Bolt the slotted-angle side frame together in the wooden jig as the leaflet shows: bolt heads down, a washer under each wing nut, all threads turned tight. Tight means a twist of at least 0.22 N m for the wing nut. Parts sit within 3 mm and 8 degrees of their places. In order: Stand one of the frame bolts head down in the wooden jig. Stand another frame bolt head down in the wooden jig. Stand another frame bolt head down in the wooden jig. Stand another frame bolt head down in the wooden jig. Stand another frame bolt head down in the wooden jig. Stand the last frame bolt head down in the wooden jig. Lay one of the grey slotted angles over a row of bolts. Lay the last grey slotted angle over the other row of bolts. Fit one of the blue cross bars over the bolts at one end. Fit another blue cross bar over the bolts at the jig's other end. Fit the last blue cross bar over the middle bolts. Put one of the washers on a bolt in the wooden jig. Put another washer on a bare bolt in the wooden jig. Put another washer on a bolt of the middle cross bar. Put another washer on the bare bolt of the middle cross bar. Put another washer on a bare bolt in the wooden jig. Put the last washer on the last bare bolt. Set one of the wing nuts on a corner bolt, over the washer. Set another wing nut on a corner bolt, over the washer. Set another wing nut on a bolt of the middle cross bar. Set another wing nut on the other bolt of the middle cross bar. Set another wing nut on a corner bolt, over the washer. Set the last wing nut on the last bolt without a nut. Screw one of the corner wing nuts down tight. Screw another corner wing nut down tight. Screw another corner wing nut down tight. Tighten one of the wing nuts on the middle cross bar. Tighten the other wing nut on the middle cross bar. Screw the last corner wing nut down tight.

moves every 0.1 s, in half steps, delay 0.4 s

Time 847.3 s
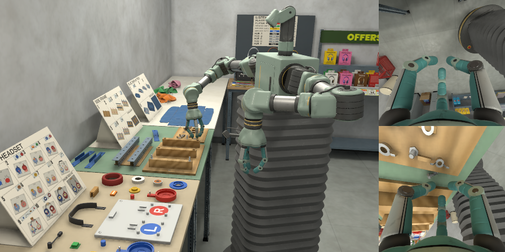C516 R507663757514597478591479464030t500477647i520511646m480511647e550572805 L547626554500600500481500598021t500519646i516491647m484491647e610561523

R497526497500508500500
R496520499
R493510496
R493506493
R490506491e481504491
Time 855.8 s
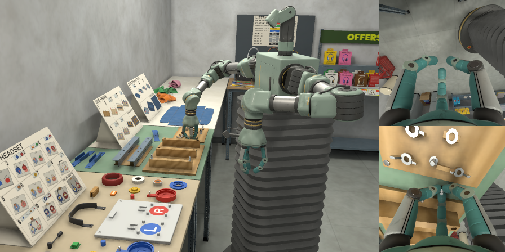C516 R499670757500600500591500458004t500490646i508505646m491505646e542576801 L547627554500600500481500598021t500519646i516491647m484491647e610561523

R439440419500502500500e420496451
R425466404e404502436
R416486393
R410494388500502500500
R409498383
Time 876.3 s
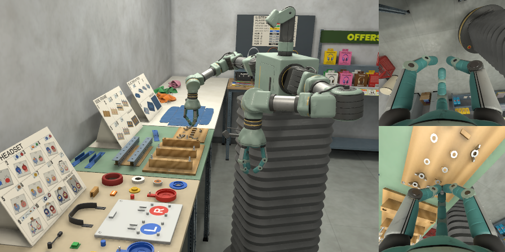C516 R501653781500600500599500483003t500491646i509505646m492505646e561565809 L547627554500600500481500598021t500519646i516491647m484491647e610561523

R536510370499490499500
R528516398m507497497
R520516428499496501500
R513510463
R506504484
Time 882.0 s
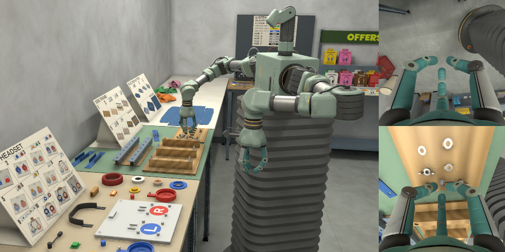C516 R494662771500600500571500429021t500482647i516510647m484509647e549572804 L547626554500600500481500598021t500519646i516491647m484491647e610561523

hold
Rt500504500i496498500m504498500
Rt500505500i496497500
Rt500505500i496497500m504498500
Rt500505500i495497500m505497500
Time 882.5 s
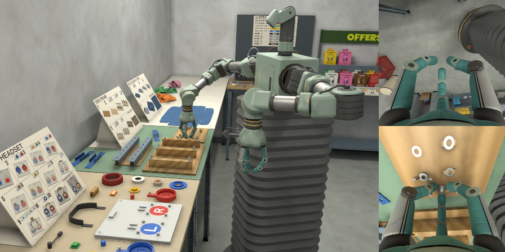C516 R495669771500600500571500429021t500482647i516510647m484509647e547574803 L547626554500600500481500598021t500519646i516491647m484491647e610561523

Rt500501499i498499499m501499499
Rt500505498i494496497m506496497
Rt500502500i498499500m502499500
Rt500504499i495497498m506497498
Rt500508496i489494494m511494494
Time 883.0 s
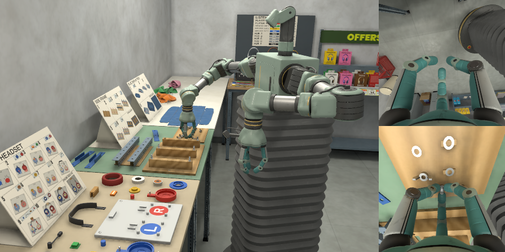C516 R495669771500600500571500429008t500488647i511506647m489506647e547574803 L547626554500600500481500598021t500519646i516491647m484491647e610561523

Rt500511494i485491490m515492490
R503494500t500509495i488493492m512493492
R501476499i489493493m511494493
R498454496500502500500t500508496
R485436486500506500500
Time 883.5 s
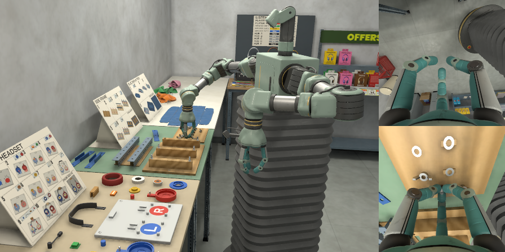C516 R495669771500600500571500429003t500490646i508505646m492504646e547574803 L547626554500600500481500598021t500519646i516491647m484491647e610561523

R472430471500512500500
R447432448500520500500e451494477
R426438429500528500500e425496461
R415446419500532500500e410504447
R412454416500534500500
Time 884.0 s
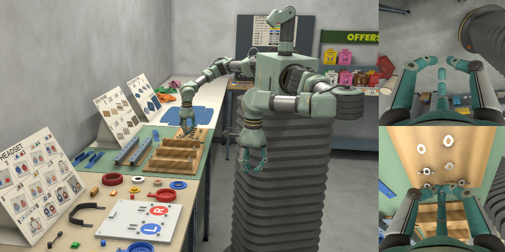C516 R493661770500600500569500428003t500491646i508505646m492504645e548572804 L547626554500600500481500598021t500519646i516491647m484491647e610561523

R414480416500534500500
R420504424500530500500
R437520439500524500500
R456520457500518500500
R476514476
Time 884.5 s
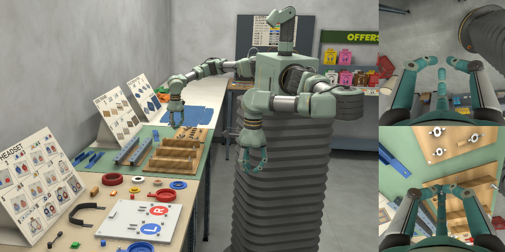C516 R476649754500600500552500414003t500491646i508505646m492504645e533572796 L547626554500600500481500598021t500519646i516491647m484491647e610561523

hold
R500500500500502503500
hold
hold
hold
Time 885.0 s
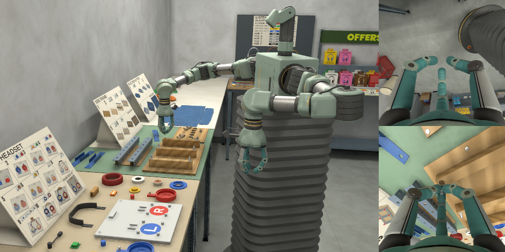C516 R464653743501600500538500407003t500491646i508505646m492504645e520577783 L547627554500600500481500598021t500519646i516491647m484491647e610561523

R503506500
R503516500
R503522500
R503524500
R503524500
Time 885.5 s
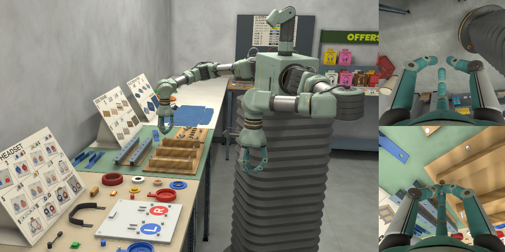C516 R464653743500600500537500407003t500491646i508505646m492504645e520577783 L547626554500600500481500598021t500519646i516491647m484491647e610561523

R503522500
Ri490493494m511495494
R503506500
hold
hold
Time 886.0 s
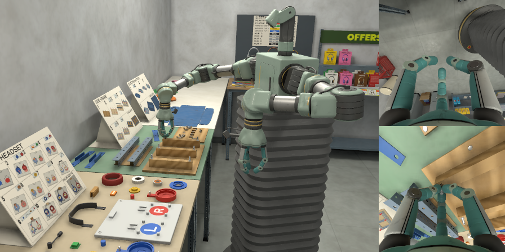C516 R464659742500600500537500407003t500491646i508504646m492504645e519579782 L547627554500600500481500598021t500519646i516491647m484491647e610561523

R503494500
R506484500
R518482498
R531486499
R532498497
R525508499t500506496i492495495m508496495
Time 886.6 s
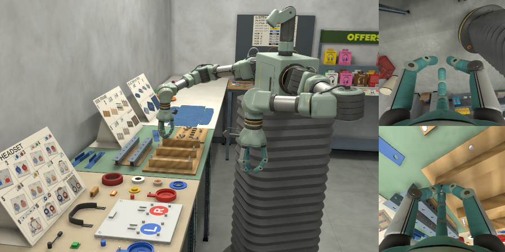C516 R464659742500600500537500407003t500490646i508504646m492504645e519580782 L547627554500600500481500598021t500519646i516491647m484491647e610561523

Rt500502499i497498499m503499499
R506504500t500499500i501500500m499500500
Rt500498500i502501500m498501500
Rt500497500i503502500m497502500
Rt500496500i504502500m496502500
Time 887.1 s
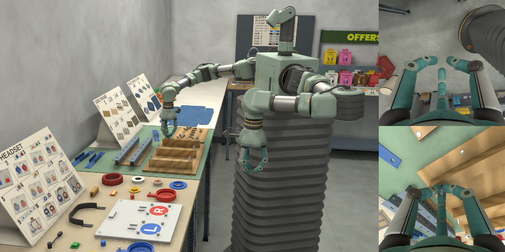C516 R469658742499600500537500407003t500490646i508504646m492504646e522579785 L548626554500600500481500598021t500519646i516491647m484491647e610561523

Rt500495500i505503500m495503500
hold
Rt500497501m497502501
hold
hold
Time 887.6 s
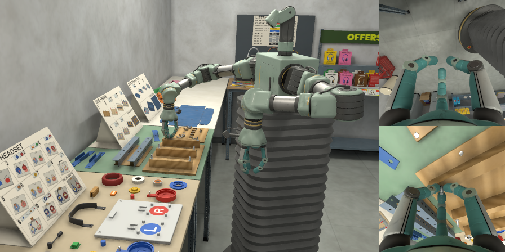C516 R469658742500600500537500407010t500487646i511506646m489506646e522580785 L547627554500600500481500598021t500519646i516491647m484491647e610561523

hold
R501496501
R500494503t500505500i497499501m504498500
Rt500506500i497498501m505498500
Rt500506500i496498500m505498500
Rt500505500i495497500m505497500
Rt500504498i495497498m505497498
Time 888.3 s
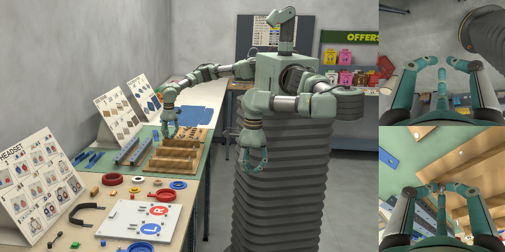C516 R469658742500600500537500407019t500482647i515508646m484509647e522580785 L547627554500600500481500598021t500519646i516491647m484491647e610561523

Rt500502500i497498500m502498500
R503494500m501499500
R503480500i498499499m501499499
R500464500500498500500t500504497i494497496m506497496
R493458502500492500500t500505497m507497496
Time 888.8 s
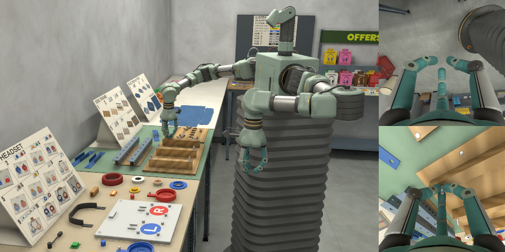C516 R469658742500600500537500407005t500490646i510505647m491505647e522579785 L547627554500600500481500598021t500519646i516491647m484491647e610561523

R485464502500484500500t500503498i496498498m505498498
R478484504500476500500t500504498i495497497m506497497
R473504503500474500500t500506497i492496496m508496496
R480510504500482500500
hold
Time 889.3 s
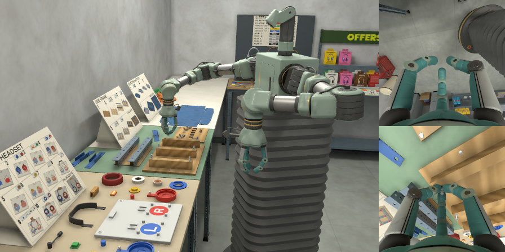C516 R468653742500600500540500408004t500491646i509505646m491505646e522577785 L547626554500600500481500598021t500519646i516491647m484491647e610561523

R500500503500498500500i493496496
R503498500
hold
hold
hold
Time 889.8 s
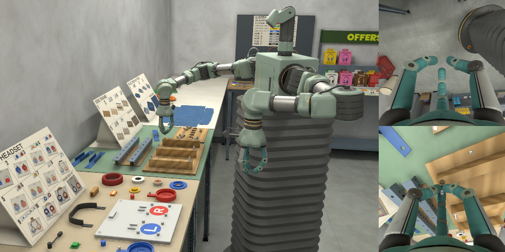C516 R464653743500600500552500414003t500491646i509505646m492505646e519577783 L547627554500600500481500598021t500519646i516491647m484491647e610561523

R501506501
R503516503
R504522501
R503524500
R500522500
R501522501
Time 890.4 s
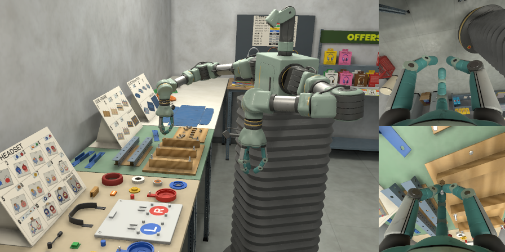C516 R464654743500600500552500414003t500491646i509505646m492505646e519577783 L547627554500600500481500598021t500519646i516491647m484491647e610561523

R501514501
hold
hold
Rt500504498i495497497m505497497
Rt500501499i498499499m502499499
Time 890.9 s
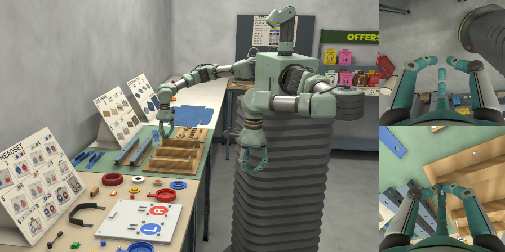C516 R464659743500600500552500415003t500491646i509505646m492505646e519580782 L547627554500600500481500598021t500519646i516491647m484491647e610561523

Rt500499500i501500500m499500500
Rt500498500i502501500m498501500
Rt500497500i503502500m497502500
Rt500497500
hold
Rm498501501
R503494500t500496500i505503501m494503501
R503476500t500493500i509506501m490506501
R498454496500496500500t500496501i506504501m493504501
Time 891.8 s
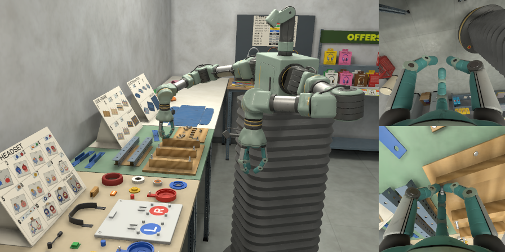C516 R464660743500600500552500415009t500487646i511506646m490506646e519580782 L547627554500600500481500598021t500519646i516491647m484491647e610561523

R487436482500486503500t500490500i509505500m491506500
R473434464502472507500t500483500i513508500m487508500
R455452440503456511500t500481500i515508500m485508500
R439476419505442513500i511506500m489506500
R425500401508428515500
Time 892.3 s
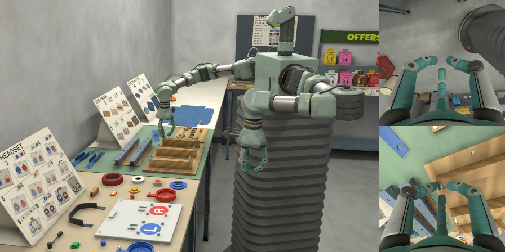C516 R464655742500600500553500415025t500481647i518511647m482510647e519579782 L547627554500600500481500598021t500519646i516491647m484491647e610561523

R418516394511422515500
R422532398511424515500
R433544411512434514500
R452546434509450511500
R467538456506466508500
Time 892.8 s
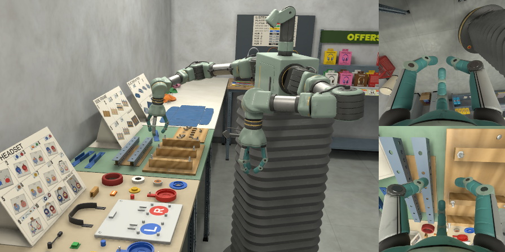C516 R451649726491600502582508443061t500461647i533519647m467519647e510575772 L547627554500600500481500598021t500519646i516491647m484491647e610561523

R484522479503482506500
hold
hold
hold
hold
